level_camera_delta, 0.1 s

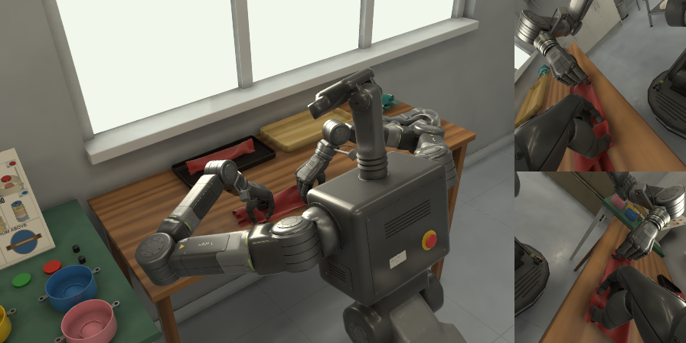R 113 922 1229, 0 100 0, -85 0 -53, 13, tips 16 27 123, 16 66 125, 6 44 71, -10 40 63, -21 39 57. L -45 922 1146, 0 100 0, -88 0 -48, 14, tips 16 -27 123, 16 -67 125, 6 -44 71, -10 -40 63, -21 -40 57. Base. Camera 937, -3 55 83, 100 6 0

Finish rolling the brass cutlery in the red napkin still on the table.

R499501499500500500496t500502500i500497499m500500498r500500498l500500498 L501501501500500500495t500497500i500503499m500500498r500500498l500500498 B500500500
